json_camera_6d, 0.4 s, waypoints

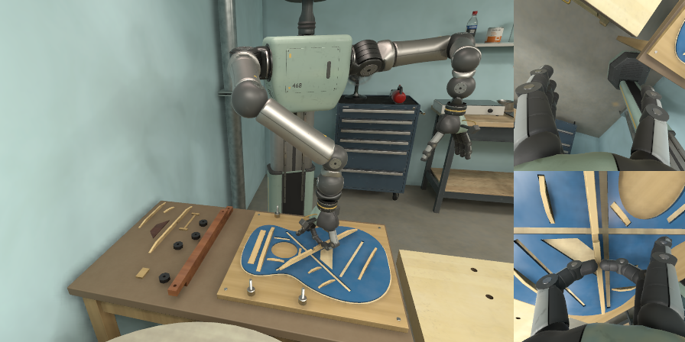R 209 240 976, -1 89 46, -56 -39 74, 2, tips 0 -12 129, 23 87 142, 0 8 131, -23 86 142. L 656 -56 1050, 3 91 41, -98 10 -14, 126, tips 0 76 145, 23 -74 147, 0 -74 147, -23 -74 147. Base. Camera 670, -3 -91 -41
{"right": {"position": [0.209, 0.240, 0.976], "rotation": [-0.830, 0.243, -0.502, -0.558, -0.385, 0.735], "gripper": 0.002, "thumb": [0.000, -0.012, 0.129], "index": [0.023, 0.087, 0.142], "middle": [0.000, 0.008, 0.131], "ring": [-0.023, 0.086, 0.142]}, "left": {"position": [0.656, -0.056, 1.050], "rotation": [0.174, 0.403, -0.898, -0.984, 0.102, -0.144], "gripper": 0.126, "thumb": [0.000, 0.076, 0.145], "index": [0.023, -0.074, 0.147], "middle": [0.000, -0.074, 0.147], "ring": [-0.023, -0.074, 0.147]}, "base": [0.000, 0.000, 0.000]}

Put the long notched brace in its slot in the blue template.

{"right": {"position": [0.208, 0.239, 0.977], "rotation": [-0.832, 0.242, -0.500, -0.555, -0.385, 0.737], "gripper": 0.000, "thumb": [0.000, -0.009, 0.127], "index": [0.023, 0.091, 0.138], "middle": [0.000, 0.004, 0.127], "ring": [-0.023, 0.086, 0.142]}, "left": {"position": [0.656, -0.056, 1.050], "rotation": [0.174, 0.403, -0.899, -0.984, 0.102, -0.144], "gripper": 0.126, "thumb": [0.000, 0.076, 0.145], "index": [0.023, -0.074, 0.147], "middle": [0.000, -0.074, 0.147], "ring": [-0.023, -0.074, 0.147]}, "base": [0.000, 0.000, 0.000]}
